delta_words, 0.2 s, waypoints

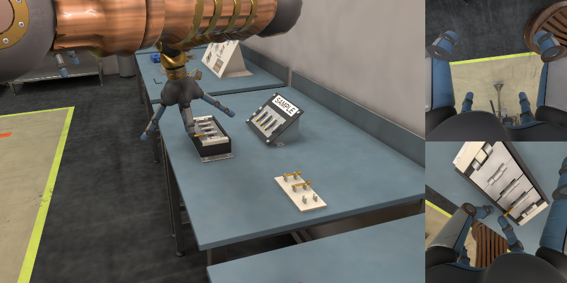R -91 452 966, 13 99 4, 27 0 -96, 17, tips 0 -19 179, 145 0 159, 0 18 179, -144 0 159. L -560 264 1082, 0 100 0, 80 0 -60, 195, tips 0 110 179, 110 0 179, 0 -110 179, -110 0 179. Base. Camera 521, -2 46 89, 100 4 0

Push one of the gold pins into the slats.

R right 14 away 4 tipaway 0 close 1t500500500i501500499m500500500r498500498 L right 0 tipaway 0 B500500500
